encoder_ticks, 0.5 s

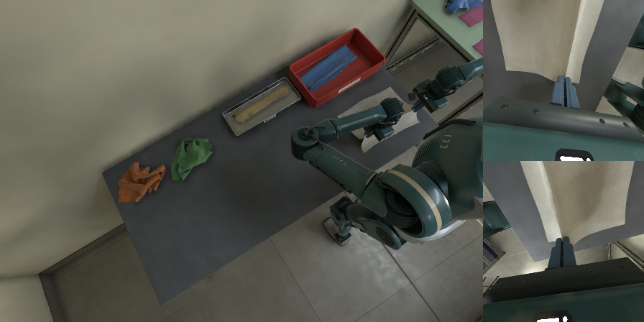R joints 68 64 -95 138 -116 81 -9, 283 -214 67, 2 1 -100, 100 -7 2, 2. L joints 72 18 -96 119 -112 87 8, 295 6 68, 2 -1 -100, -100 7 -2, 2. Torso joints 463. Base. Camera 129 574 1133, 30 -8 -95, -51 -86 -9
2823,2774,969,3621,728,2966,1945,2,2870,2252,950,3399,777,3042,2139,2,463,0,0,2048

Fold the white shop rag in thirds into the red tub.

2923,2778,1064,3653,860,3048,1936,2,2957,2260,1034,3426,867,3110,2142,0,463,0,0,2048
